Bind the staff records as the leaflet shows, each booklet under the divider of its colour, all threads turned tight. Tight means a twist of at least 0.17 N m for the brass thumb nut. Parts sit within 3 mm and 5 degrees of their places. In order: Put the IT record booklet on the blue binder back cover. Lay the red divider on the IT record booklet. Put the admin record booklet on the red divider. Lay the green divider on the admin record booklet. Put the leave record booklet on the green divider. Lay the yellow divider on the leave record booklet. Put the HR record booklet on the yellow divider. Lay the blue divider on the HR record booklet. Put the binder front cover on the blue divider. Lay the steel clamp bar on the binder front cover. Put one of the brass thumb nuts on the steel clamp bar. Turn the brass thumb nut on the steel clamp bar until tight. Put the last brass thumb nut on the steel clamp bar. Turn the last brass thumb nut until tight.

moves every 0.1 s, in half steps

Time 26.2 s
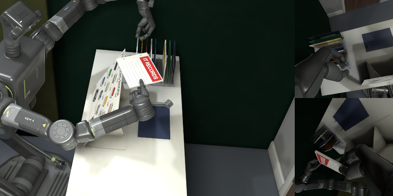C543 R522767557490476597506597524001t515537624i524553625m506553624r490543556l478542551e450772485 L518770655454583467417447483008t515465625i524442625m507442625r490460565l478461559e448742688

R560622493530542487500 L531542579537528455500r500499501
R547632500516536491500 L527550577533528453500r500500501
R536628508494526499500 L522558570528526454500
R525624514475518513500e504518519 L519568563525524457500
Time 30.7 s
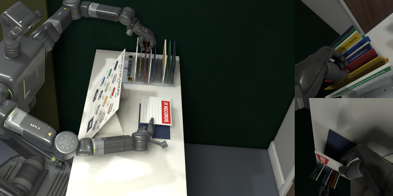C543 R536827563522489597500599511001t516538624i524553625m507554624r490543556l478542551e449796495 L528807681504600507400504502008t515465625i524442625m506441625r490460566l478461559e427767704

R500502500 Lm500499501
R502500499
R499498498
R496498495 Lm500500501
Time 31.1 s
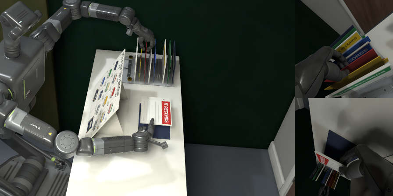C543 R537827563522489597500599512001t516538624i524553625m507554624r490543556l478542551e449796496 L528807681504600507400504502008t515465625i524442625m506441625r490460566l478461559e427767704

R495498496
R494500499
hold
R497498502
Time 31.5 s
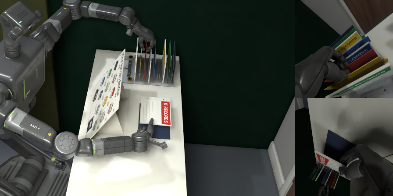C543 R536828563522489597500599511001t516538624i524553625m507554624r490543556l478542551e448796495 L528807681504600507400504502008t515465625i524442625m506442626r490460566l478461559e427767704

R500498503
R501498502 Lm501499500
R502502499
R498504497t505525488m498493498
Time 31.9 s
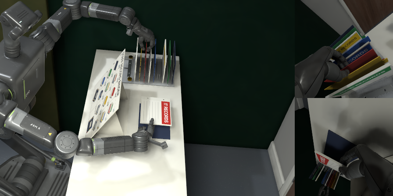C543 R537828563522489597500599511001t516538624i524553625m507554624r490543556l478542551e449796496 L528807681504600507400504502008t515465625i524442625m507442625r490460566l478461559e427767704

hold
Lm500499501
hold
hold
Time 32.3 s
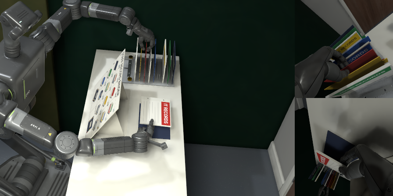C543 R536829563522489597500599511001t516538624i524554625m505554625r490543556l478542551e448797496 L528807681504600507400504502008t515465625i524442625m507442625r490460566l478461559e427767704

R499500498493498498500t505524489m500494497 Lt500494500i500504500m500505500
R500502497486498495500t505523490i497489495
R499502498478498497500m500494498 Lt500494500i500505500m500505500
R497502500474500502500m500495498 Lt500496500i500505500m500503500
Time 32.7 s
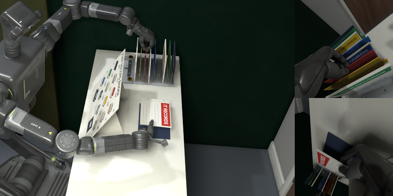C543 R536830563521499598502600501001t516538624i524554625m506554625r490543556l478542551e449795495 L528807681504600507400504502000t515460625i524446626m507446626r490460566l478461559e427767704

R498502501472500506500t504522491 Lt501492497i499502499m500503498
R498506501470500507500t504521491 Lt502485494i498505497m499506496r500500497l500500498
R498506504469500505500 Lt503479491i498509496m499509495l501500497
R497504502469502505500e515460516 L497494500t503481492i498509496r500500497
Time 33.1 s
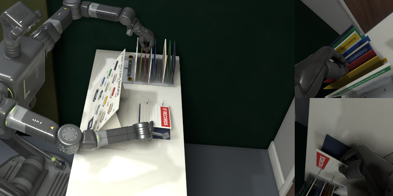C543 R536832563521519596498598481001t516539624i524554625m506555625r490543556l478542551e451789497 L528808681504600507400504502000t515458624i524446625m506446625r490460563l479461557e427767704

R498504501469502505500 L497470500i498510496m499510495r500500497l501499498
R497502500474502505500 L497442500r500500497l501500498
R496504501482500503500 L496422498r500500497l500500498
R496504501 L495426496
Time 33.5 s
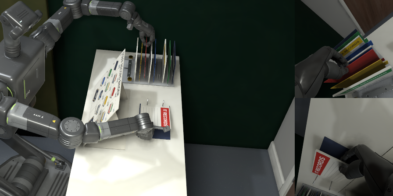C543 R536834563521534592495594466001t516539623i524555625m506555626r490543556l478542551e453783500 L527798681503600507400503502000t515458624i524446625m506446625r490460560l479460555e428766704

Rt504519492m500492496 L498450497t502481492r500499497l500500498
R498502501 L499476498
Ll500499498
hold
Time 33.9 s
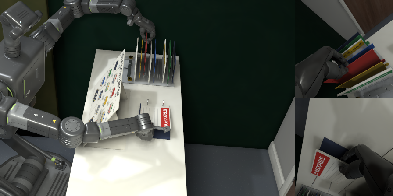C543 R537835564521534592495594466001t516540623i524555625m507555626r490543556l478542551e454783501 L528794681503600507400503502000t515458624i524446625m506446625r491459557l479460552e429764703

R497496500 Lr499499499l500499498
hold
hold
Lr500498499l500499500
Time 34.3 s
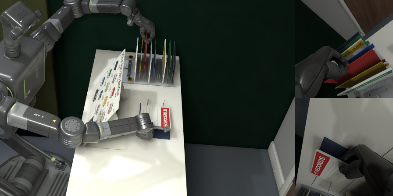C543 R536835564521534592495594466001t516539623i524555625m507555626r490543556l478542551e454783501 L527794681503600507400503502000t515458624i524446625m506446625r490458557l478459551e429764703

L498498497
hold
hold
Rt503518493 L496496498
hold
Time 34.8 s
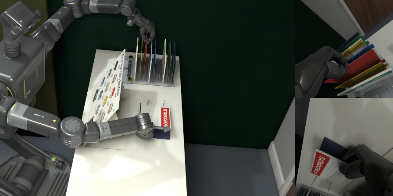C543 R537835564521534592495594466001t516539623i524555625m507555626r490543556l478542551e454783501 L527794681503600507400503502000t515458624i524446625m506446625r490457556l478458551e429764703

hold
hold
Rt502509497i498494498m499496498 L497468492
Rt500500499i500499500m500499500 L496436488
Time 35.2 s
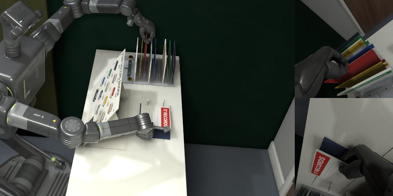C543 R537835564521534592495594466001t516539624i524555625m507555626r490543556l478542551e454783501 L527793681503600507400503502000t515458624i524446625m506446625r490457556l478458551e429764703

R498494497t500499500i500501500m500501500 L496398478497500500500e522460486
R495492494t500499500i500501500m500502500 L490380473494500502500e525448484
R495490486t500499500i500502499m500502499 L480364470484498505500
R493490478t500498500i500502500m500503500 L470366470473498510500
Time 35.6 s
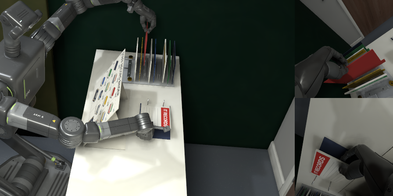C543 R536834563521534592495594466005t516537624i525557626m507558626r490543556l478542551e453783500 L526771676502600502400502502000t515458624i524446625m506446625r490457556l478458551e434756701

R493486463t500491500i500509499m500508499r500500503l501498502 L460376473459496515500
R490482453t500486501i500514499m500513500r500499504l500499503 L451388474449496518500
R487464452500496497500i499516499r500498507l501498505 L444404475442494523500
R483438463501490494500t499493500i499509500m500507500l500499504 L441422471442492523500e495478496
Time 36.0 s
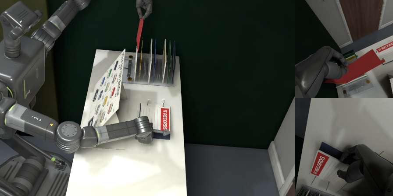C543 R535832556521534592495594466027t516527624i525569625m507569626r490542559l478541554e452782493 L519752671493597475400493500000t515458624i524446625m506446625r490457556l478458551e436749698

R475406473504476489500i499501501m500502500r500500503 L441440464445490526500e493490500
R468384481506464485500r500500502l500500502 L439456455447488529500e488504507
R462368489508454481500r500500502 L439480438452486536500m500509496
R456368498507448480500i500499500l501500502 L438504424458486541500
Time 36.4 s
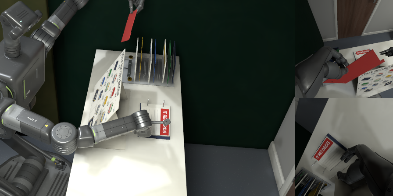C543 R529810551504530595510595470035t515522624i523573626m507572626r490541564l478540558e450774485 L505740660478576438404471499000t515458624i524446625m506446625r490457556l478458551e434749699

R454370505508446477500r500500502e502448496 L437528412469486548500
R453368510509444476500r500499501e505444506 L438544407479486556500
R451370514509444476500 L439554408490488560500
R447370519508446477500 L439558411495490561500
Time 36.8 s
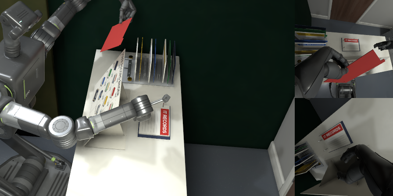C543 R519785553473526593534593483035t515522624i524572626m507572626r490540566l479539559e450764485 L493747643463554425420440497000t515458624i524446625m507446625r490457556l478458551e433754701

R441372521508450477500 L437558415499494563500
R432376526504456479500 L434560417499496563500
R418388531497468482500e485442494 L428556414501496562500
R404402539488480487500 L426552413502496556500
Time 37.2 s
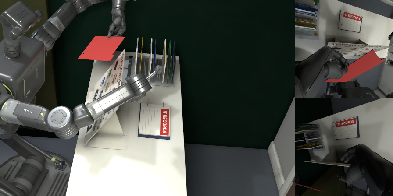C543 R506762558452530582549587497035t515522624i524572626m507572626r490540566l479539559e449754487 L481757627447535422451413495000t515458624i524446625m507446625r490457556l478458551e434755700

R393426547478488494500 L433536423503498540500
R392452556473492500500 L447522442501500524500
R413486554477496502500 L471508467
R442510546487498502500
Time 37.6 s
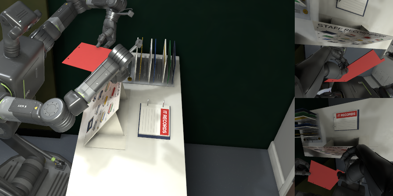C543 R487752568448543573552584487035t515522624i524572626m507572626r490540566l479539559e446744486 L470762615442524422469405494000t515458624i524446625m507446625r490457556l478458551e435755700

R473516525 L499498496501500502500
R489508508 L499498496
Lt503482492i497510495
hold
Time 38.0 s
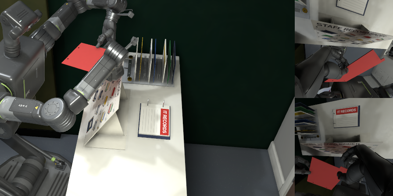C543 R483755571447544572551585485035t515522624i524572626m507572626r490540566l479539559e447745486 L470762615442524422470405493000t515458624i524447625m507446625r490457556l478458551e435755700

hold
hold
R498506504506496505500t500502501i500497500m500496500
R500514507514492512500t500504501i500494500m500494500e508522504
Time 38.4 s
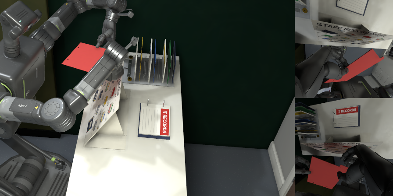C543 R483755571446543572551585487034t515523624i524572626m507571626r490540566l479539559e447745486 L470762615442524422470405494000t515458624i523447624m507447625r490457556l478458551e435755700

R500524510520488520500t500504500m500494500 Le496496501
R500526513521488522500t500506500i500494500m500494500
R496526515521486522500t500506500i500494500m500494500
R492524519520488520500t500505500i500494500m500494500
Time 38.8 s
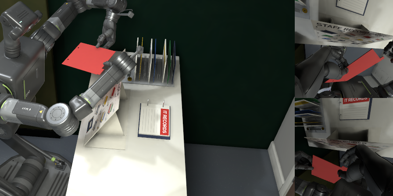C543 R483759574436525572539592502019t515529625i524564626m507563626r490540566l479539559e450753488 L470762615442524422470405494000t515458624i523447624m507447625r490457556l478458551e435754700

R481520524514492515500t500505500i500494500m500494500
R471514531t500505500i500494500m500494500
R465508533t500505500i500494500m500494500
R467506529t500506500i500494500m499494500
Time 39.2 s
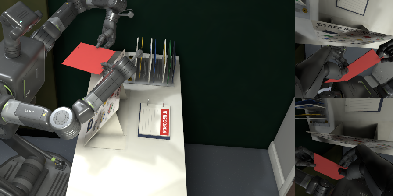C543 R479762580432517571532594509006t515535625i524556626m507556626r490540566l479539559e451758490 L470762615442524422470405494000t515458624i523447624m507447625r490457556l478458551e435754700

R478504517t500506500i500494500m499495500 Li499509497
Rt500506499m500496499
Ri499497498
R499498498t501511496i498494497m500494497r500501498l500500499
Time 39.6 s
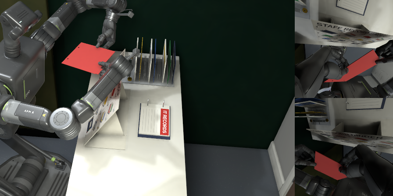C543 R476763582432517571532594509000t515538625i524552626m507552626r490540566l479539559e451759489 L470762615442524422470405494000t515458624i524447625m507446625r490457556l478458551e435754700

R497498500t502518493i498492496m499491495r500500497l500500497
Rt502519492i498491496r500500497
Rt502519492i498490496m498490494r500500497l501500498
Rr500500497l501501498
